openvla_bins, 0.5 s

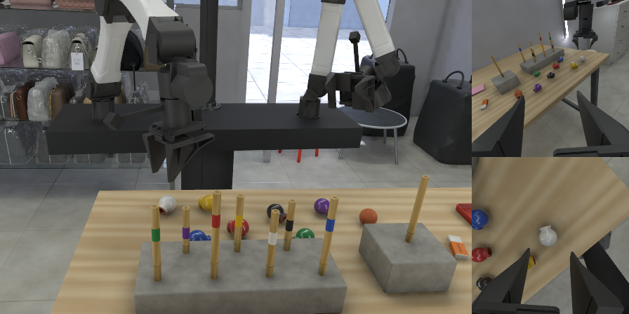R -144 29 806, 3 92 38, -64 -27 72, 58. L 266 -178 1032, -53 51 -68, -83 -16 53, 75. Camera 1252, 5 -91 -41

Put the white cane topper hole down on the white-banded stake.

129 144 133 129 109 127 197 128 128 128 128 128 128 255
